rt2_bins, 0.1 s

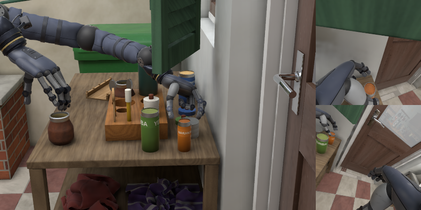R 500 -200 972, 0 0 -100, 100 -1 0, 87, tips 16 -4 125, 21 97 125, 4 98 125, -12 98 121, -28 98 106. L 766 113 844, 19 -64 -74, -96 -29 0, 65, tips 15 -7 125, 23 -87 126, 6 -86 125, -10 -40 66, -22 -39 60. Base. Camera 1026 -1064 1321, -26 90 -35, 96 28 -1

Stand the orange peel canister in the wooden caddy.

0 128 128 128 128 128 128 25 128 128 128 128 128 128 128 128 128 128 128 128 128 128 128 128 128 128 128 128 128 82 128 128 128 128 128 128 128 128 128 128 128 128 128 128 128 128 128 128
